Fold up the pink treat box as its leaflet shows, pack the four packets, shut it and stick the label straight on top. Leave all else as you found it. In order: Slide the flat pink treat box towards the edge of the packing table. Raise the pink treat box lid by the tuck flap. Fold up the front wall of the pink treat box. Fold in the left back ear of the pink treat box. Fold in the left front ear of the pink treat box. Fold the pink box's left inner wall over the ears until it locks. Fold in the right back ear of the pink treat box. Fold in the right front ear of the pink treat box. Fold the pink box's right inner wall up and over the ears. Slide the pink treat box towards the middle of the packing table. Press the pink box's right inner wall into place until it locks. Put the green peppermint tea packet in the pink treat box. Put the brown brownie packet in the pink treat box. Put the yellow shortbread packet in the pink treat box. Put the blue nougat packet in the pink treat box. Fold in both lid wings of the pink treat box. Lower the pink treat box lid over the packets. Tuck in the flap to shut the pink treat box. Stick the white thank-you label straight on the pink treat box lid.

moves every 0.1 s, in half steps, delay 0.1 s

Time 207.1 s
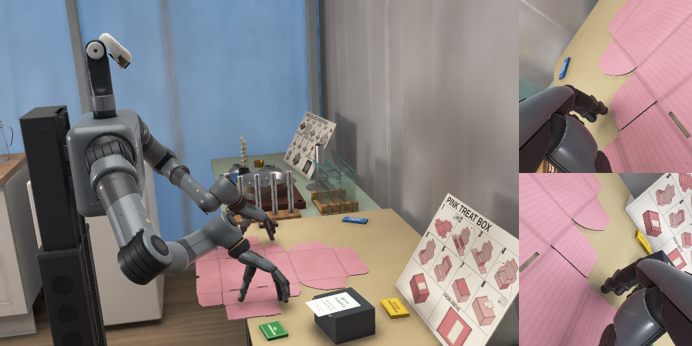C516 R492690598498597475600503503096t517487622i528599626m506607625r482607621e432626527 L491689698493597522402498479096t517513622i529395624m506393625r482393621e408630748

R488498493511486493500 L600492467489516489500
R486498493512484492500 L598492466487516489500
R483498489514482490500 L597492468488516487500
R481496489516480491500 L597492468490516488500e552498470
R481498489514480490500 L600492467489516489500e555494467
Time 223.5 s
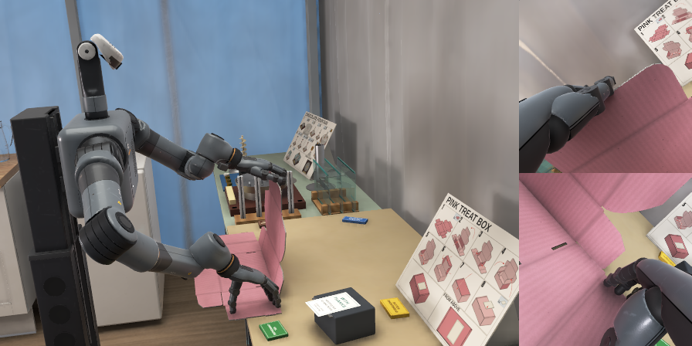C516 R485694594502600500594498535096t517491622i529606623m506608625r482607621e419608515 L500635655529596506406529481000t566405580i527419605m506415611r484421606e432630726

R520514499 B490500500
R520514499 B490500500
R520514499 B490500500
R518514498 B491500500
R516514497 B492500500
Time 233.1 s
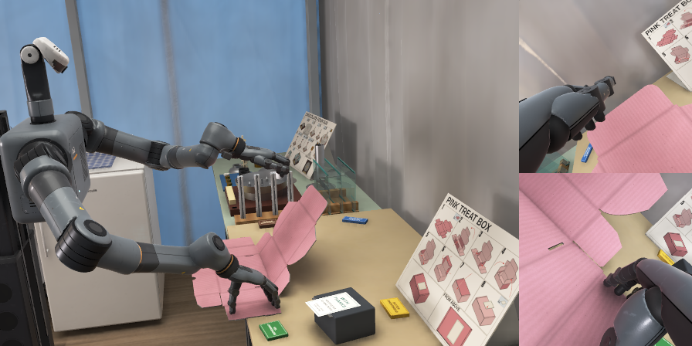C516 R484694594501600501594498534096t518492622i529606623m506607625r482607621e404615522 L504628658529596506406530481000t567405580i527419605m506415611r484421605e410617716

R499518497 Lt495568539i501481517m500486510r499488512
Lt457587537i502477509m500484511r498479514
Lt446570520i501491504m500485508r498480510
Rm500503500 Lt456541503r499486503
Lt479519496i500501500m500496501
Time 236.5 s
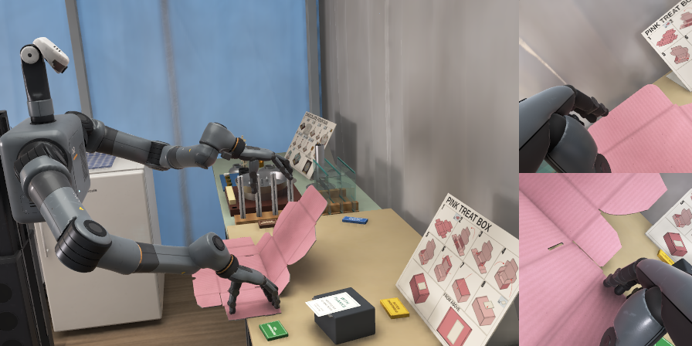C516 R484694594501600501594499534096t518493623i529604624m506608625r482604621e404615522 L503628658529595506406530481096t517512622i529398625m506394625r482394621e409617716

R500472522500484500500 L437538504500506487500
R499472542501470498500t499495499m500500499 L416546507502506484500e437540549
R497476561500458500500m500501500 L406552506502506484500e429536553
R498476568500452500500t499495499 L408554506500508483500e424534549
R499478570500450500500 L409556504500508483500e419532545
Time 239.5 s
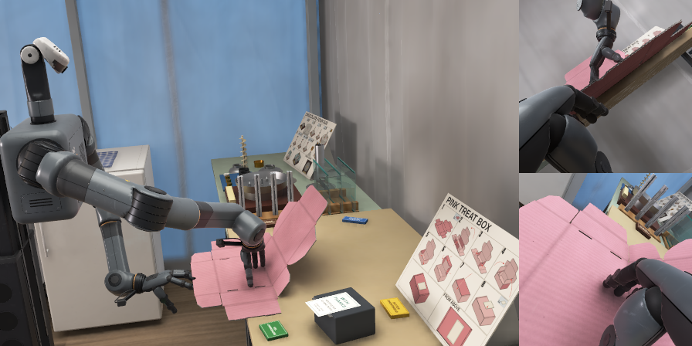C516 R482695641500600503501497600096t517489622i529604624m506605625r482605621e433608555 L429719656574567497433574502096t517512622i529397625m506395625r482395621e354650723

Rt500502500
Rt500504501
Rt500504501 L500500500
Rt500505501 L499498502
hold
Rm500501500
hold
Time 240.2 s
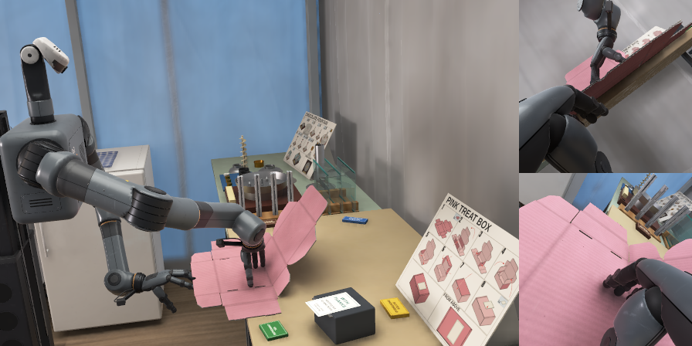C516 R482695641500600502501498600096t517489622i529604624m506606624r482605621e433608555 L428718656574567497433574502096t517512622i529397625m506395625r482395621e354650723

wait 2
Rm500499500
R500514500
R500516500
R500520500m500499501
hold
R499522497
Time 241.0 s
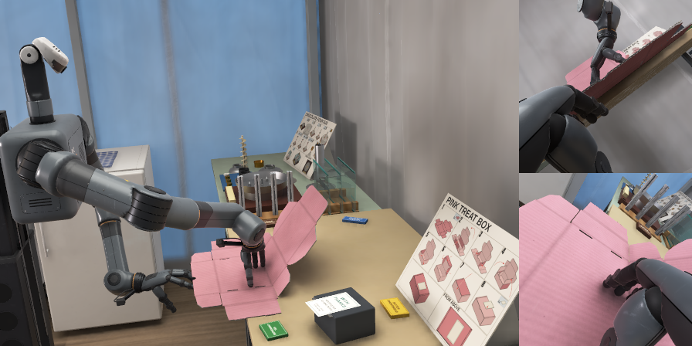C516 R482695641500600502501498600096t517488621i529604624m506605624r482605621e433608555 L428718656574567497433574502096t517512622i529397625m506395625r482395621e354650723

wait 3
R501524498
hold
Rm500499502
hold
R499524497
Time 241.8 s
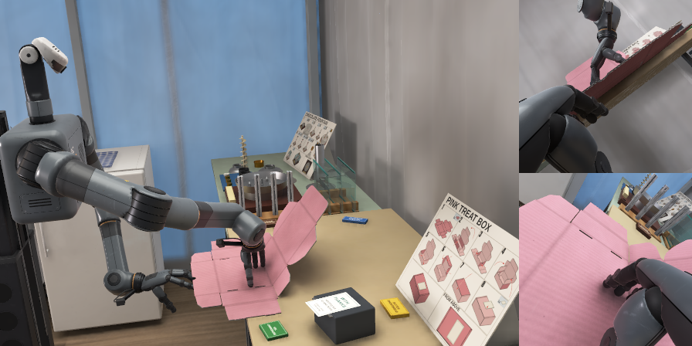C516 R482695641500600503500497600096t517488621i529604624m506605624r482605621e433609555 L428718656574567497433574502096t517512622i529397625m506395625r482395621e354650723

hold
Rm500500501
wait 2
Rt499506501
hold
L502500501
Rt499505501 L496482499501500503500
L489460496500500504500
L493438497500500511500e489474541
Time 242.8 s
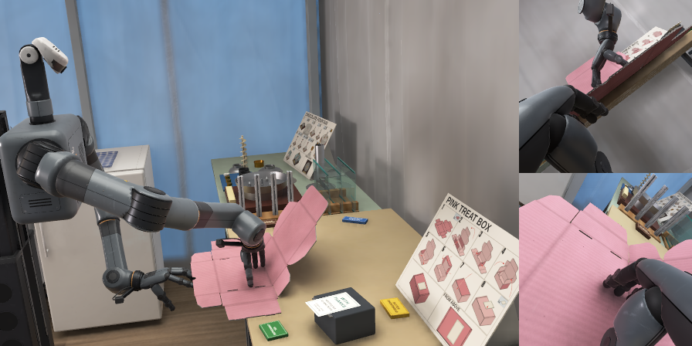C516 R482695641500600503501497600096t517489621i529604624m506605625r482605621e433609555 L427715655574568498432574503096t517512622i529397625m506395625r482395621e353649724

L502422501500500517500e491466548
Rm500499500 L519416505500500522500e493464547
L538416508502500524500m500496499e500466540
Rt498505501m500499500 L560426510501500530500m500495499r500496499e516470532
L576438513502500535500r500495499e535474521
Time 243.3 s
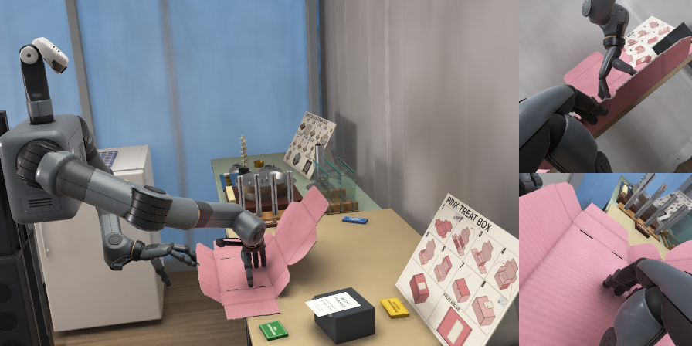C516 R483695642501600502502498600096t518489621i529604624m506606624r482605621e433609555 L429695656559581498419559503096t517512622i529397625m506398625r482398622e351641736

L581462513502500535500m500495499e547482511
L576484513503500533500r500496499
R497526497 L547488511502500522500
Rm500498501 L519478513500500511500m500500501
L509462527501502509500m500501500
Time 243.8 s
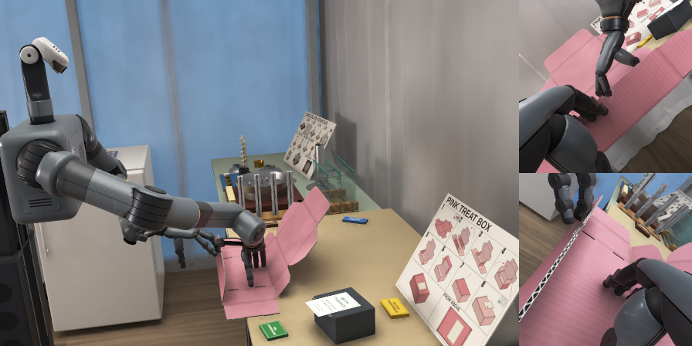C516 R483695642500600502502498600096t517489621i529604624m506606624r482605621e433608556 L443686659536593498407536504096t517512622i529397625m506393624r482397621e361636739

L513454545502504511500m500501500r500495499
Rm500497502 L531454565503508516500m500501500e513422552
L549458580502510522500r500501500e522400555
L555458587503510527500
L554460584503512527500r500502501
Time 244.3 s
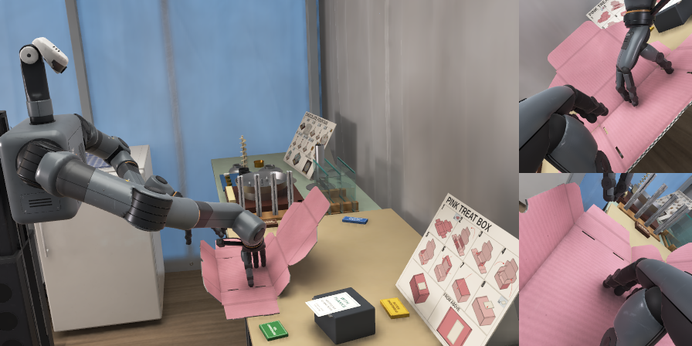C516 R483695642501600502501498600096t517489621i529604624m506606624r482605621e433609555 L449674675522597498403522511096t517512622i529397625m506394624r482393620e363619750

L546466571502510522500
Rm500497501 L535474554502506518500r500501500
R495524496 L521488529
L511498511500500504500
Rm500496501
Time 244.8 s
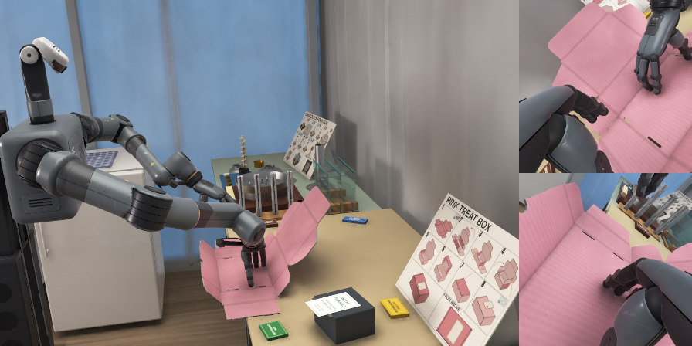C516 R483695642501600502502498600096t517489621i529604624m506606624r482605621e433608555 L456666689507600499402507518096t517512622i529397625m506394624r482395621e366599756

Rt498505501
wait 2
L504504500
hold
L506504500
Rm500496502
hold
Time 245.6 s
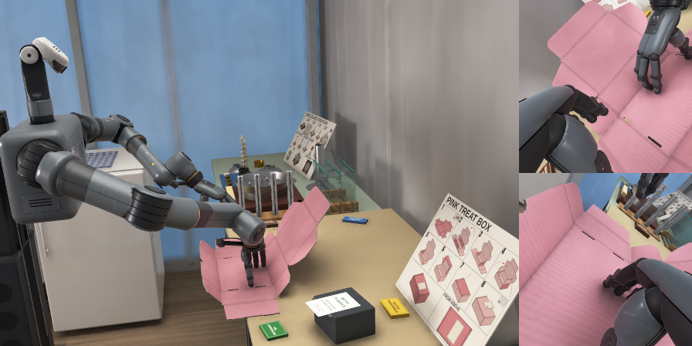C516 R483695642501600502502498600096t517489621i529604624m506606624r482605621e433608555 L457667689507600499402507518096t517512622i529397625m506394624r482395621e367600756

hold
hold
hold
Rm500495501
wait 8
Rm500495501
hold
hold
hold
hold
hold
Rt499505501
hold
Rm500494501
hold
hold
L519508507501500503500
Rm500494502 L542514518500502504500
L568520530501502509500
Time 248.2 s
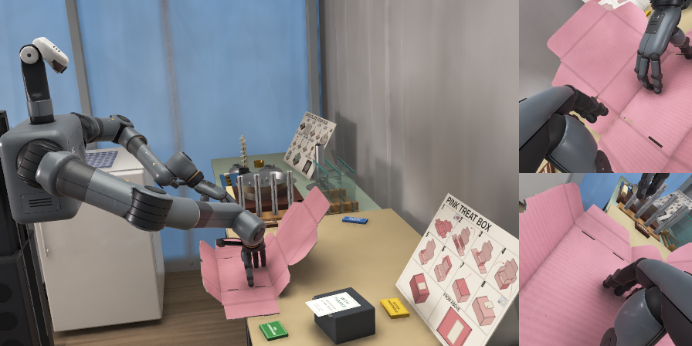C516 R483695642501600502502498600096t517488621i529604624m506605624r482605621e433608555 L458667689506600499402506518096t517512622i529397625m506394624r482395621e368600756

R496526494 L590526540502502511500
L600530546503502514500
L602530547503502514500
L597536543504502512500e570508460
L589544537503502510500e568510455
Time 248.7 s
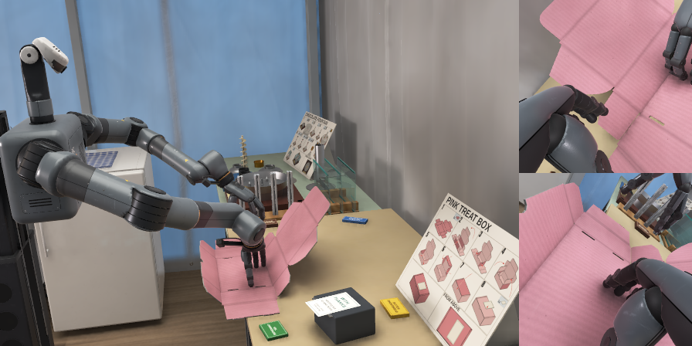C516 R483695642501600503502497600096t517488621i529604624m506605625r482605621e433609555 L480674700495600501402495520096t517512622i529397625m506394624r482395621e384602749

L565560526502502507500
L537576510
L508568501
L487542500
R496524494 L467514498501498496500
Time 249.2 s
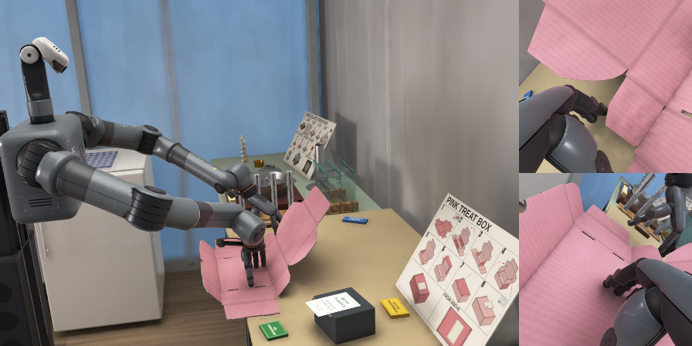C516 R483695642501600503501497600096t517488621i529604624m506605624r482605621e433608555 L493689705489599502403489522096t517512622i529397625m506394624r482395621e396608739

L446492495500498496500
L436484489498500493500
L432486481498502493500
L437488470496500492500
L443490459497500490500e454504521
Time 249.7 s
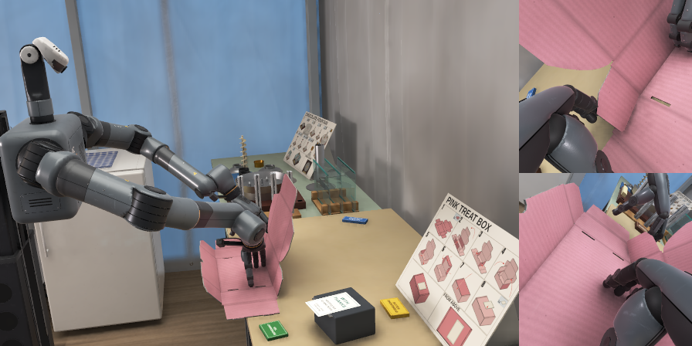C516 R483695642501600503501497600096t517488621i529604624m506605625r482605621e433609555 L477686702496600501402496521096t517512622i529396624m506394624r482395621e380608749

L455494449496498488500e464516510
Rm500493502 L468498437497494486500e473534498
L485502430497492486500
L502508430497490486500i500498499
Rt498506501 L512510445498490489500
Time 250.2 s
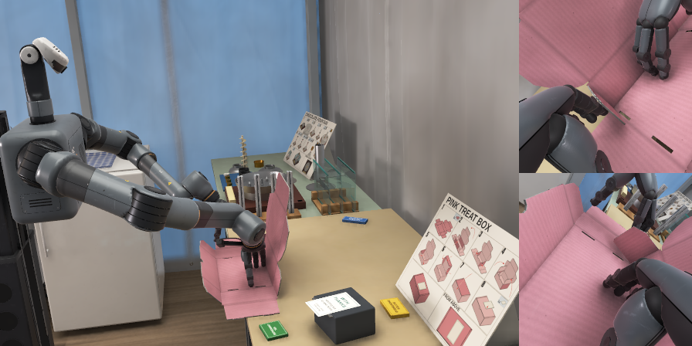C516 R483695642501600503501497600096t517488621i529604624m506605625r482605621e433609555 L468685688508600499402508517096t517512622i529397624m506394624r482395621e374615749

L513508464498492493500i500497499
Rm500493501 L505494493i500495498
L493478523
Rt498505501 L487468540
L485466541i500496498
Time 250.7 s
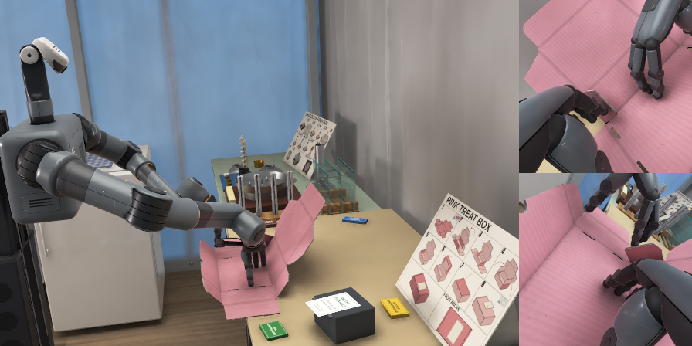C516 R483695642500600503501497600096t517489621i529604624m506606625r482605621e433609555 L469683682514599498402514511096t517512622i529397625m506394624r482395621e374621746

L490476528i500496499
Li500498499
L504502501
R496526494
hold
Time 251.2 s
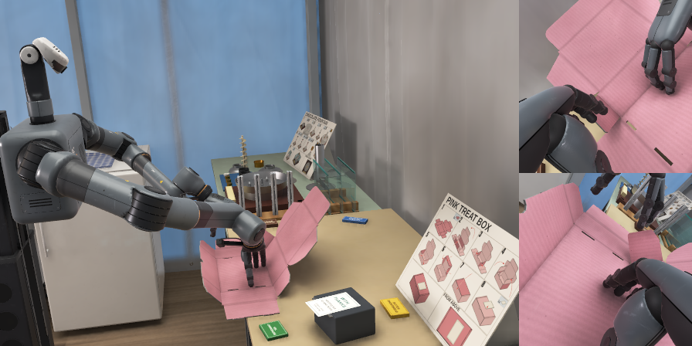C516 R483695642501600503502497600096t517488621i529604624m506605624r482605621e433609555 L466677688514599498402514511096t517512622i529396624m506394624r482395621e369615751

hold
hold
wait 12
Rm500494502 L480502501501502498500e481490510
L452500503500504494500e457484518
R496526494 L423498505498506489500e428482522
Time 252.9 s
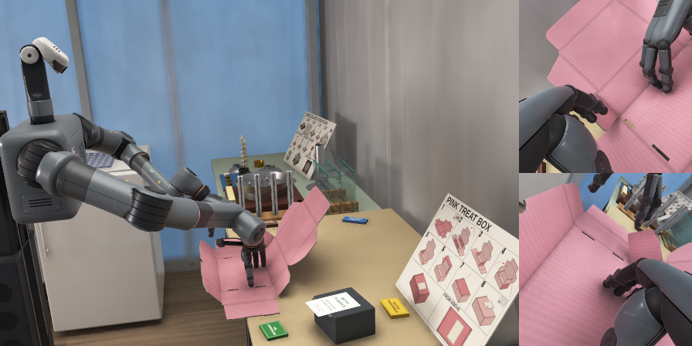C516 R483695642500600503502497600096t517488621i529604624m506605625r482605621e433609555 L463677688515599498402515512096t517512622i529396624m506394624r482395621e368614751

L406498506497508486500e411476522
L398498505497508486500
L396502504498508489500
L398516498497508490500
L407536493498506493500
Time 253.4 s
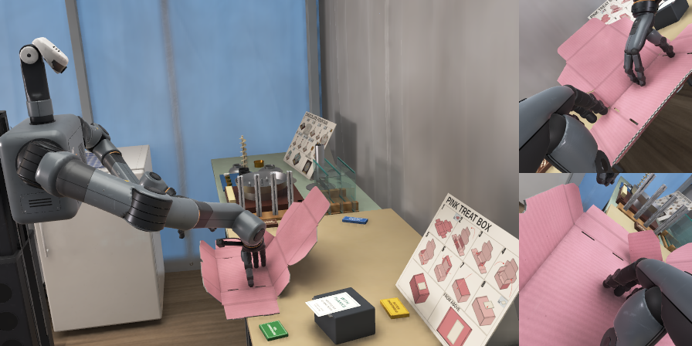C516 R483695642501600503502497600096t517488621i529604624m506605625r482605621e433609555 L436676689528596495406528518096t517512622i529396624m506394624r482395621e345607756

L427558490500504496500e441518487
L451572488
L488570491499500502500
Rm500494501 L520554497
L544520508500498504500
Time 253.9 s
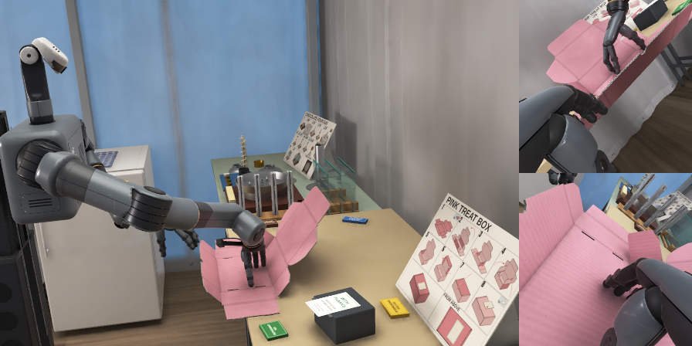C516 R482695642501600503502497600096t517488621i529604624m506605625r482605621e433609555 L423692686531595494407531520096t517512622i529396624m506394624r482395621e330613752

L556492515499496508500
L565476516501494509500
L567472510502494511500e570484513
L569470494503492514500e578492508
L564470477503488516500e578508497
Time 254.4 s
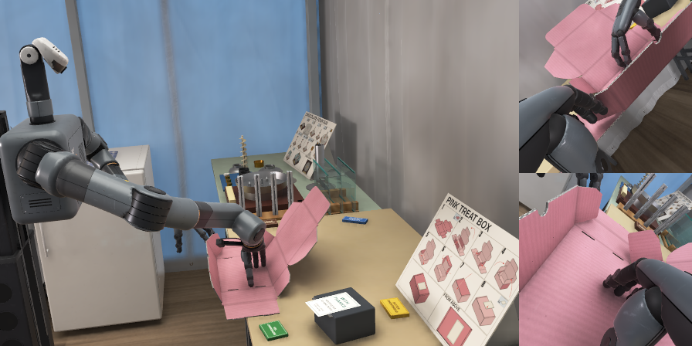C516 R482695642501600503502497600096t517488621i529604624m506605624r482605621e433609555 L438688689523597496404524516096t517512622i529396624m506396625r482395621e342614754

L547478455502486518500i500499500e574524485
L531484441501486520500
L514490439502490518500i500497499
L503496448502492518500
Rm500494502 L498498478
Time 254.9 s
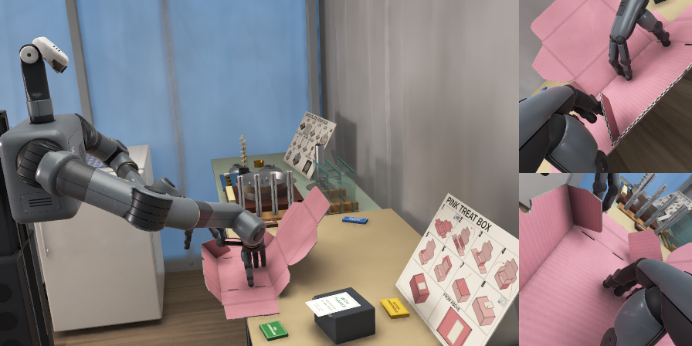C516 R483695642501600503502497600096t517488621i529604624m506605624r482605621e433609556 L445683675505600500400505504096t517512622i529396624m506395624r482395621e364622748

L496498511500498504500i500498499
L488500549
L481498574i500501500
L482498572e457436535
L487498557i500501501
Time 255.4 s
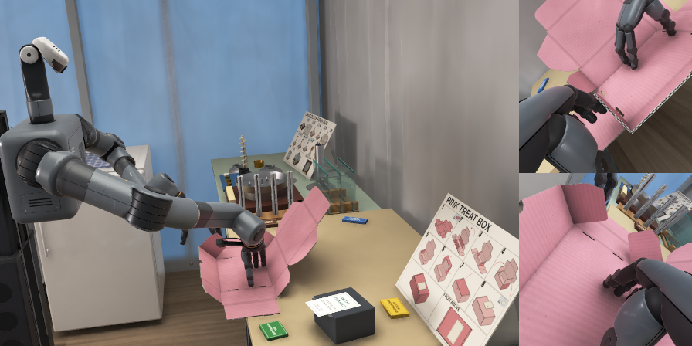C516 R482695642501600503502497600096t517488621i529604624m506605625r482605621e433609555 L441682686504600500400504503096t517512622i529395623m506395624r482395621e358616752

Rt499506501 L495500530
hold
hold
hold
hold
hold
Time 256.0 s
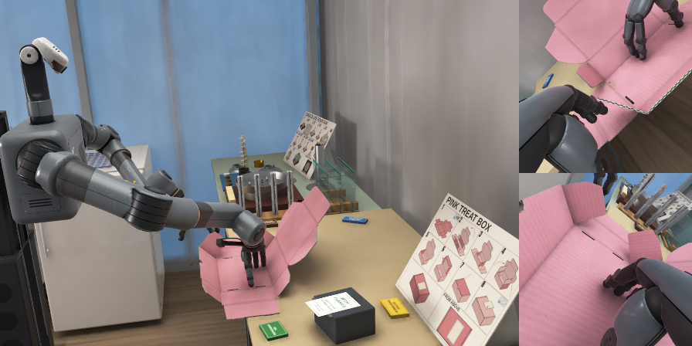C516 R483695642501600503501497600096t517489621i529604624m506605625r482605621e433609555 L439682691504600500400504504096t517512622i529395624m506395624r482395621e354608756

hold
hold
hold
hold
Rm500493501
L504502501
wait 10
Rm500493502
hold
hold
hold
Rt498506501
hold
hold
L499510504503494493500
L493516508504484482500
L483522511507476470500
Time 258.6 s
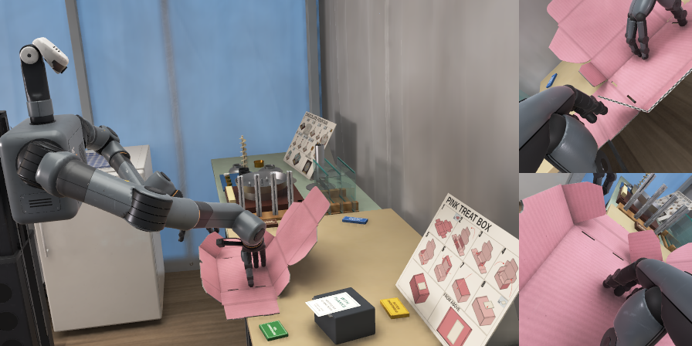C516 R483695642501600503502497600096t517488621i529604624m506605625r482605621e433609555 L439683692508600502400508500096t517512622i529395624m506395624r482395621e353609756

R496524494 L477528515510472463500
L475532514511468459500
L477532515509468459500
L476532512509468459500e464558459
L478536513511468459500e476558455
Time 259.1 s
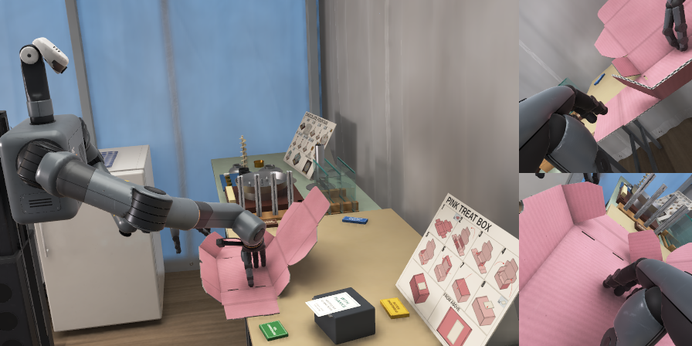C516 R483695642501600503502497600096t517489621i529604624m506606625r482605621e433609555 L433689697540590517413543475096t517512622i529395624m506395624r482395621e339625748

L485550511510470461500e487564448
L492568510508476467500
R497526497 L508586507505486481500
L522594504
L533576504
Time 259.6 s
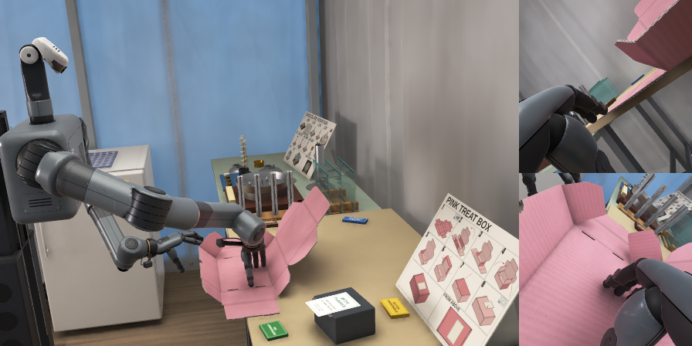C516 R483695642501600503502497600096t517488621i529604624m506605625r482605621e433609555 L432706700559574533436567463096t517512622i529395624m506395624r482395621e337641734

L540552507
L544528508
L544510508
L528504504
hold
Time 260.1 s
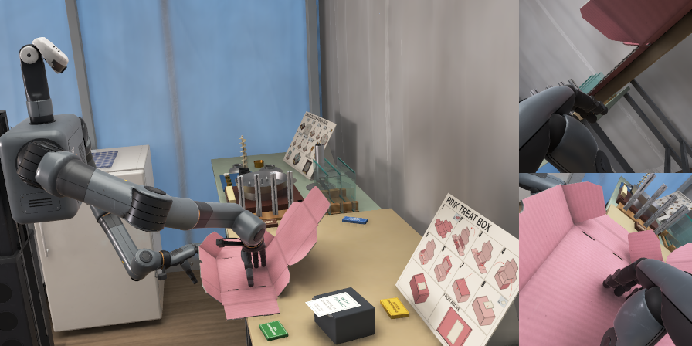C516 R483695642501600503502497600096t517488621i529604624m506605625r482605621e433609555 L442715701558574533436567463096t517512622i529395624m506395624r482395621e345647728

L504502500
hold
Rt499506501
Rm500492501
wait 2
L505480504496500500500e500488517
L506454507491502501500
Rm500493502 L508438507487504501500
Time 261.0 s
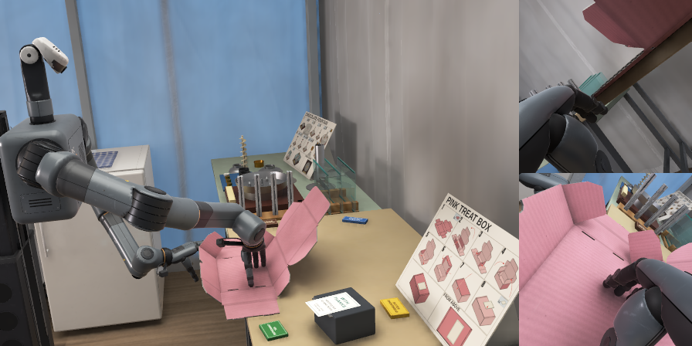C516 R483695642501600502501497600096t517488621i529604624m506605624r482605621e433609556 L442712702558575531435566462096t517512622i529395624m506395624r482395621e345646729

L508430507480506501500
L512426502478506500500
Rt498506501 L515426495477508500500
L516430485476510502500e496460535
L518434475476510502500e501464530
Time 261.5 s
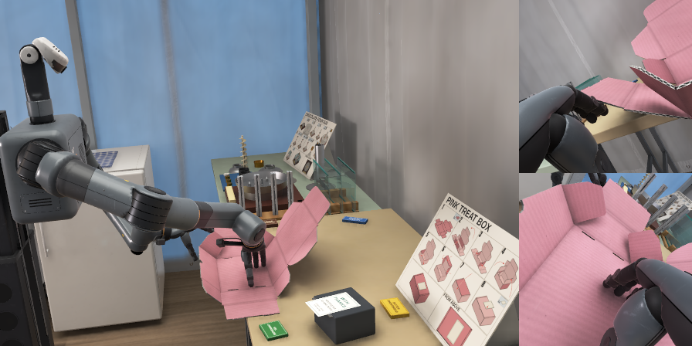C516 R483695642501600503501497600096t517488621i529604624m506605624r482605621e433609556 L444690700559580510431556454096t517512622i529397624m506395624r482395621e340633742

L520444463475512499500
L523456455475516499500i500498499
L527478457481524499500
L530496460486530497500
L527508461495516492500i500496499
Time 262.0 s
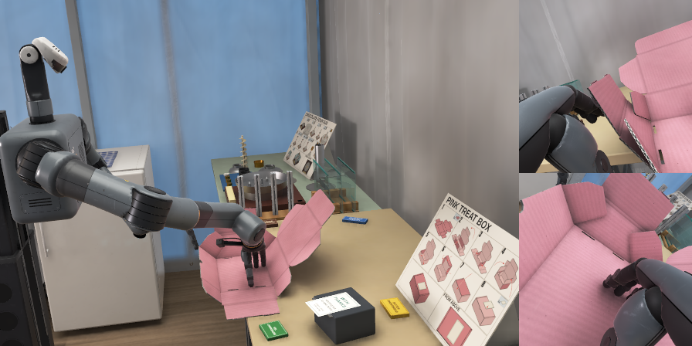C516 R483695642501600503501497600096t517488621i529604624m506605624r482605621e433609556 L449680689559579486425548455096t517512622i529398625m506395624r482395621e342629745

L526512459500496489500
Rm500493502 L524504458501480492500i500496498e523562449
L527492461501474496500i500498499e529560445
L544478463499482504500e539544453
Rm500494502 L558470470498494512500t503499500i500499500
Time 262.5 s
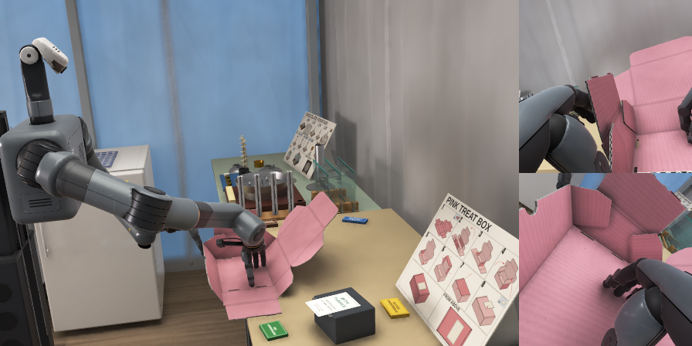C516 R483695642501600503501497600096t515488621i529604624m506604625r482605621e433609555 L457679678565575491432552448096t516512622i529393623m506395624r482395621e349642734

R495526496 L550476480500512513500
Rt501506502m500494502 L532486484502528507500t503497501i500501501
L522494487504536506500i500502501
Rm500495502 L518498485505538510500t503495502i500503501
Rm500496501 L518502485505536515500t503493503e532456535
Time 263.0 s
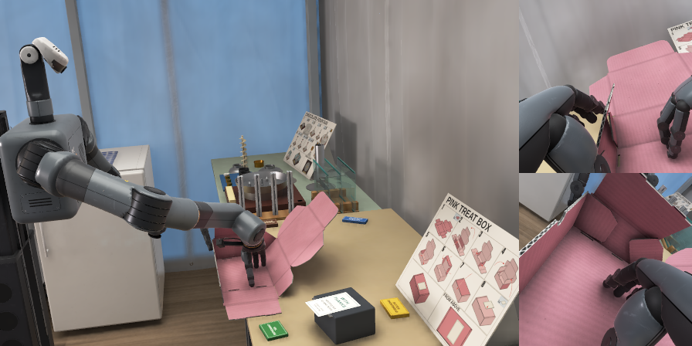C516 R483695642501600503501497600096t515488621i529604624m506603625r482605621e433609555 L464675674556580480419547464096t516516621i529394623m506395624r482395621e355639737

Rt502506501 L518504485506534517500t503491503e539454534
L516506491507532515500i500502501e536456529
Rm500497501 L512510496508530514500t502490503
Rt502505501 L509512503511528511500i500503501
L506514507511524506500t500492503i500504501
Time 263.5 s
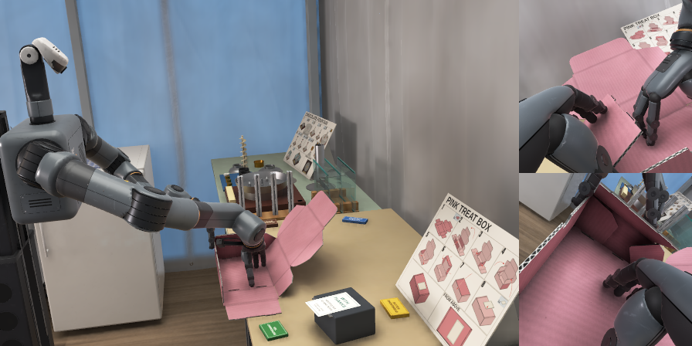C516 R483695642501600503501497600096t516489621i529604624m506605625r482605621e433609555 L466676671537588471407537495096t520511622i529394624m506394624r482395621e364626746

Rt503505501 L506512507507514505500t498493502m500501500
L504510506t496494502
Rm500496501 Lt495495501
Lt494495501
Rm500496501
Rt503504501 Lt494495501
Lm500501501
Rt504504501
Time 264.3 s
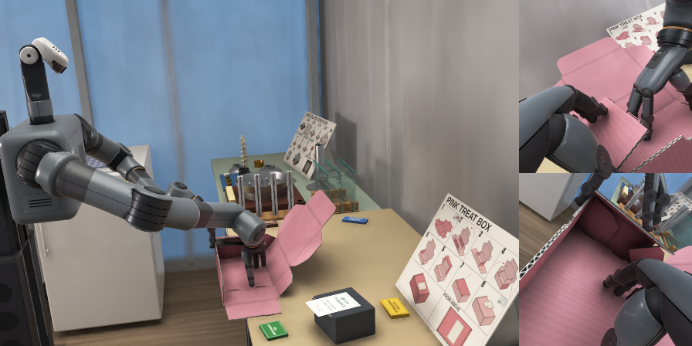C516 R483695642501600503501497600096t516489621i529604624m506605625r482605621e433609556 L466676671534589471407536501096t518510622i529397624m506395624r482395621e365624747

hold
Lt495496500i500499500
Lt495497500
Lt495498500
Lt496499499
Lt496501499m500502500
Rm500497501 Lt497502498
Rt504504501 Lt497502499
R495508496 Lt498501500m500502500
R495484496
